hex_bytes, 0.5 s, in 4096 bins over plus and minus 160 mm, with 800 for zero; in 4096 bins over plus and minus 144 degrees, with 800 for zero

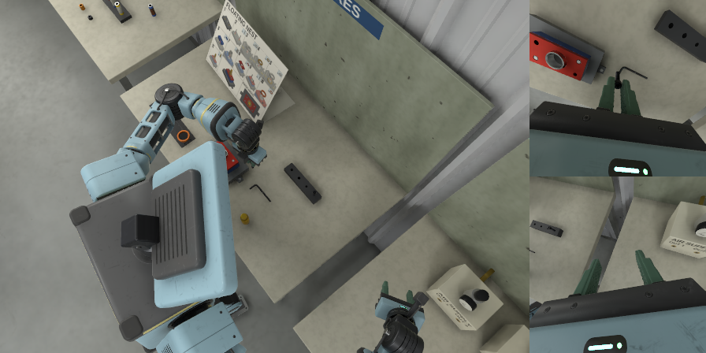R 326 1114 82, 24 76 60, 93 0 -37, 58. L -96 1228 533, 0 100 -1, 79 -1 -62, 12. Base. Camera 1390, -4 93 36, 100 4 0

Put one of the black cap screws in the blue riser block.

80080080080080080079268E4C07D47FD8026E3F15800800800
